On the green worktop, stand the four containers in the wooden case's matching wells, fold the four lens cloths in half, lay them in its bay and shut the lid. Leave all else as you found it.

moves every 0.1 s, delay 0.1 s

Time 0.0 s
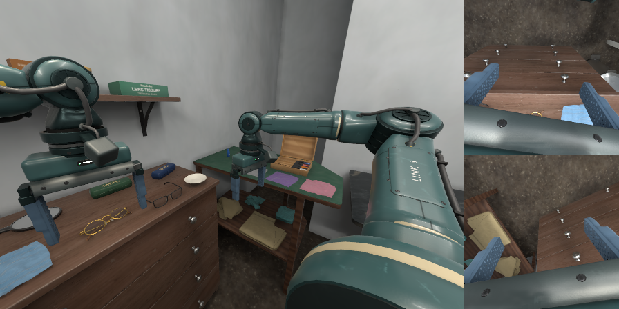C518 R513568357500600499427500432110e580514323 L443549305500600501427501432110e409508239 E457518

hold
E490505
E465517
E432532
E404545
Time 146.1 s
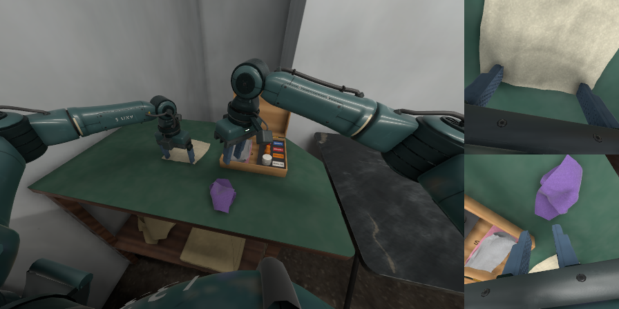C539 R498572332483598508427493432030e573535295 L448600364502600505596500473099e397538307 E513539

L501503477
L501503477499499500500
L502504476499499500500
L502504476499499500500
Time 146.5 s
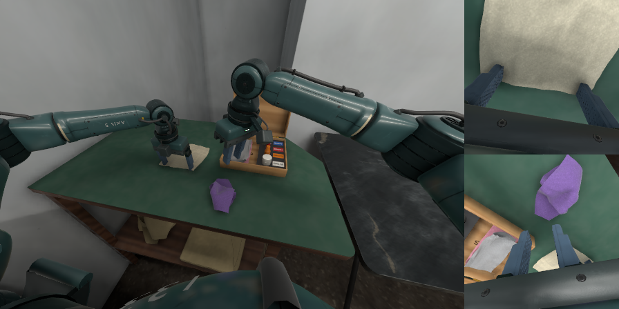C539 R498572332483598508427493432030e573535295 L449600356502600506597500474099e392538303 E513539

L501503476499499500500
L501504476499499500500
L501503477499499500500
L502503476499499500500
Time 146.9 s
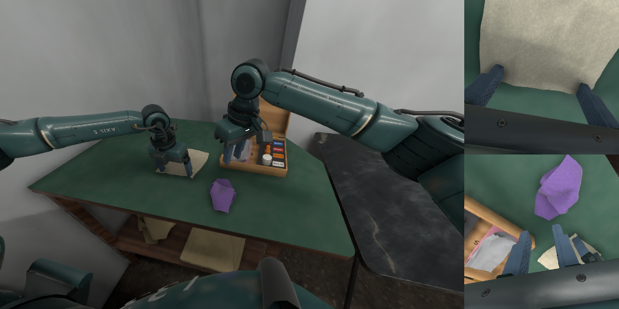C539 R498572332483598508427493432030e573535295 L449600347502600506597500476099e388538299 E513539

L502504476499499500500
L501503476498499500500
L501503476498499500500
L501504476499499500500
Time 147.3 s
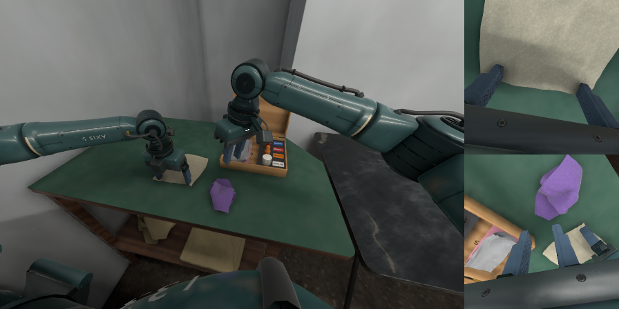C539 R498572332483598508427493432030e573535295 L450600337502600506597500477099e385539296 E513539

L501504476499499500500
L502503476498499500500
L501504478498499500500
L501504481499499500500
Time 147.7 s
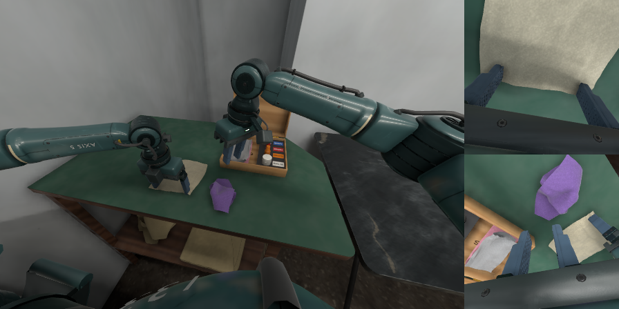C539 R498572332483598508427493432030e573535295 L451600329501600506598500479099e383539292 E513539

L501504484
L501503488
L500503492
hold
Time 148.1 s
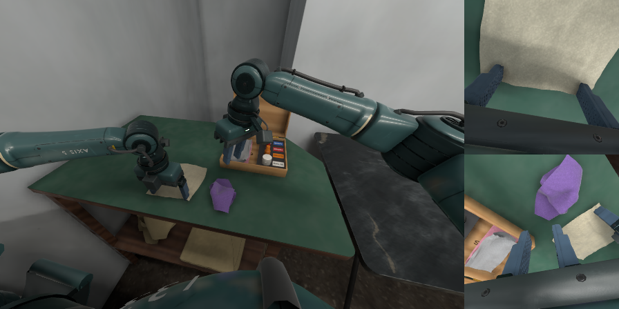C539 R498572332483598508427493432030e573535295 L451600324501600506598500480099e381540291 E513539

hold
L500503497
hold
R499501500500499500500 L500499497499500500497
R497501500500498500500 L499491497499500500496
R494502501500497500500 L498480500500498500504
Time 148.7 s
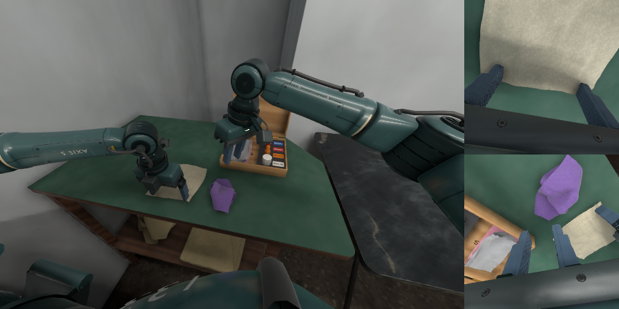C539 R498572332483598508427493432030e573535295 L451600323501600505598500479099e381540290 E513539

R491502501500495500500 L497473501500496500506
R489503501501494499500 L496476504500492500504
R489503501501494499500 L494486507500488500500
R488503501501494499500 L494494509500485501494
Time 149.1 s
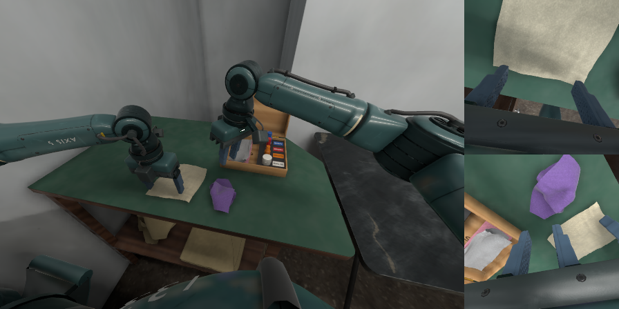C539 R495573332483598507432494427030e570536296 L450591323501600505599499486087e380537289 E513539

R489503501500494499500 L494497509500483501500
R489503501500494499500 L494498509500483500495
R489504501501494499500 L493498509500483500500
R488504501501493500500 L493498509500483501495
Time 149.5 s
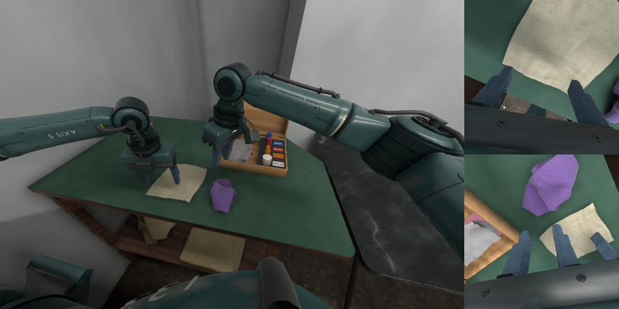C539 R490575333484599506438495421030e565536297 L447588327500600505600500510076e381537289 E513539

R488503501501493500500e489497501 L494498509500483501500
R488503501501494499500 L494498510501483500495
R489503501501494499500 L494498510501483500500
R489505501500494499500 L494498509500483501495
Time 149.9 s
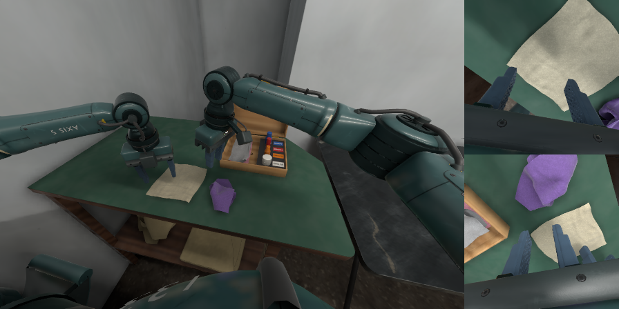C539 R484576333484599506447497416030e560535297 L444588331498600505594500535066e381537290 E513539

R489505502500494499500 L494498509500483501500
R489505501501493499500 L494498509500483500495
R490505501501493500500 L494498509500483500500e501496501
R490506501500494500500 L495498508500483501495
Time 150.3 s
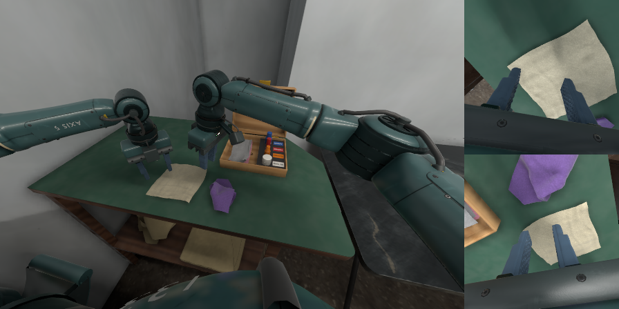C539 R480578333485599505455498411030e554536297 L442587335496600504581501558056e381537291 E513539

R490507501500494500500 L496499507501483501500
R490507500501493499500 L497501504501483500495
R491508500501493499500 L498501504500483500500
R491508501500494500500 L498501504500483500494
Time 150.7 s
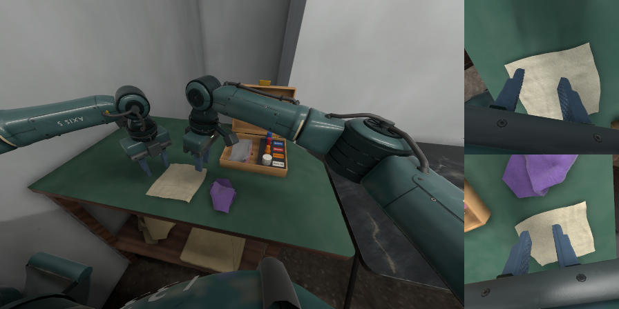C539 R476581334485599504464499407030e550537297 L440586338495600504564500577046e382536291 E513539

R491508501500494500500 L499501503500483501500
R491507500500494499500 L499501503500483501495
R492507501501494499500 L499501504500483500500
R493506501501495500500 L498501503500484500497
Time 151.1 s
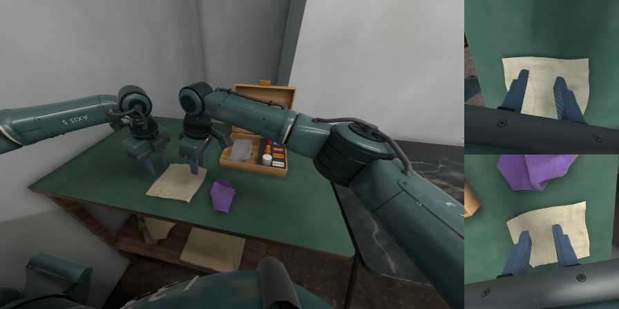C539 R472584334486599503473499404030e545539296 L439587339493600502542501591035e383536293 E513539

R494505500500496500500 L499501503500486500500
R495504500500497500500 L499500502500490500500
R496503500500497500500 L499500501500494500500
R498502500 L500500501500497500500
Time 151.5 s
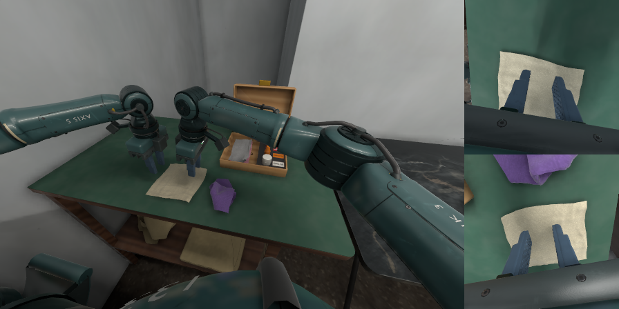C539 R469586334486599503479500402030e542540296 L439587341493600500523501597032e384536293 E513539

hold
L500500500
hold
hold
R500504500 L500505500
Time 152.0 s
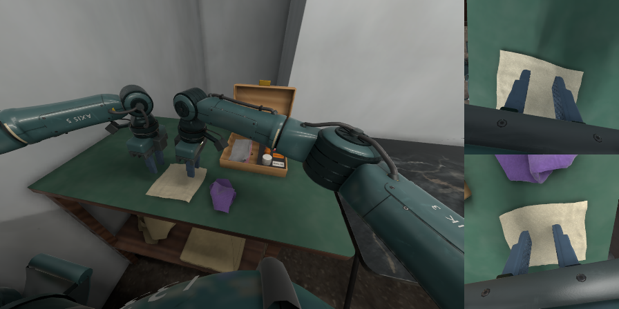C539 R468587334486599503481500402030e541540296 L439587341493600500520501598032e384536293 E513539

R500510500500501500500 L500510501
R501517500 L501516501501501500500
R502521499500502499500 L501519501
R502521499 L501518501e501501501
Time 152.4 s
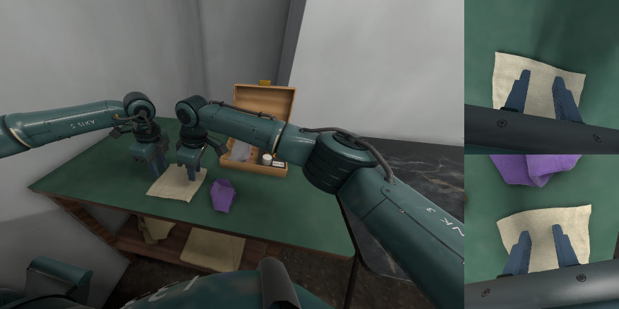C539 R469592334486599503480500402030e542542296 L439592341493600501521500598032e384537294 E513539

R501517499500501500500 L500516501500501500500
R501512500500501500500e502502500 L500511501
R500507500e500501500 L500507500
R500503500e500501500 L501503500
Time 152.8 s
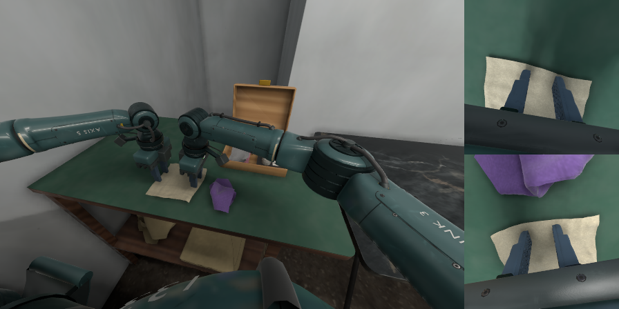C539 R469599334487599503478500403030e542546296 L439598342493600501522500598032e384538294 E513539

hold
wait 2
R500501500 L500501500
R500502500 L500502500
R500503500 L499503500
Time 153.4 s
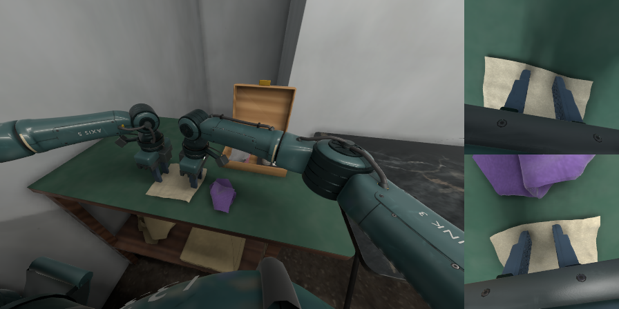C539 R469599334487599503478500403030e542546296 L439598342493600501522500598032e384538294 E513539

L499503500
R499503500 L500503500
R499503500 L500502500
R500503500 L500502500
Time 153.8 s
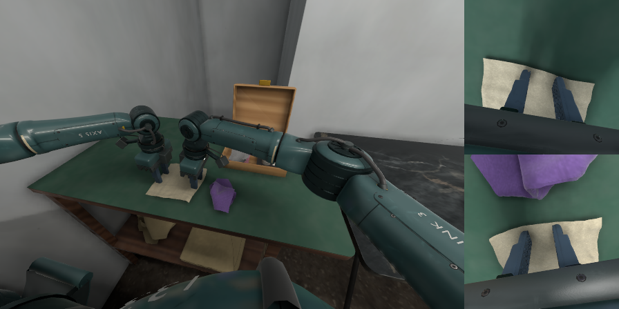C539 R469600334487599503478500403030e542547296 L439600342493600501522500598032e384539294 E513539

R500503500 L500503500
R500503500500500500496 L500503500500500500495
hold
hold
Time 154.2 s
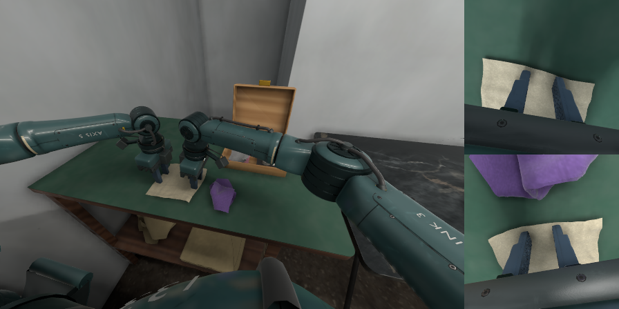C539 R469601334487599503478500403027e542547296 L439600342493600502522500598031e384539294 E513539

R500504501
R500503501
hold
L500503500500501500497
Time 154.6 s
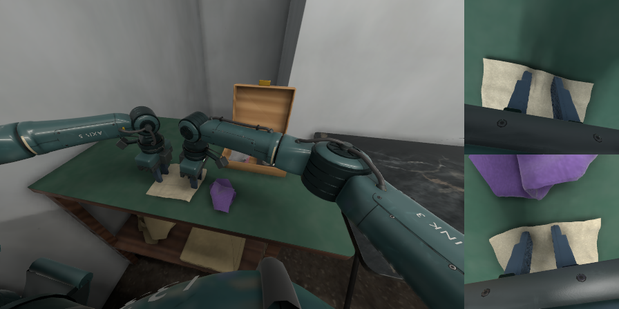C539 R469601334487599503478500403026e542547296 L439600342493600502522499598027e384539294 E513539

hold
R500503501500500500495 L499503500499500501497
hold
hold
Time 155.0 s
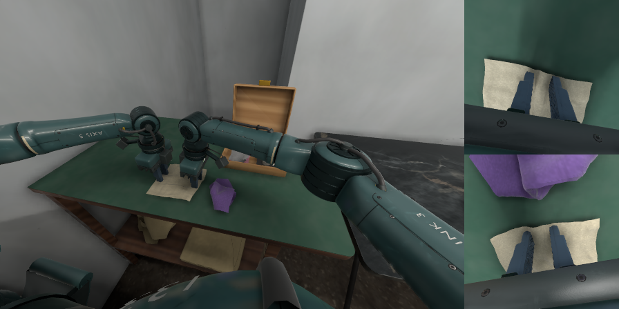C539 R469601334487599503478500403022e542547296 L439600342493600502522500598022e384539294 E513539

L499503500500500500500
R500503500500500500496 L499503500500500500496
hold
R500503500500500500497
